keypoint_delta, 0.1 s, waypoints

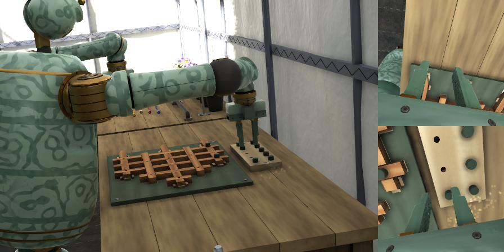R 133 448 1657, 0 100 1, 99 0 16, 31. L -275 357 1991, 0 100 0, 99 0 15, 37. Base. Camera 515, -2 23 97, 99 10 0

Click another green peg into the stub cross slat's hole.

R514509482499500499499501500 L500501499500499501500499501 B500501500
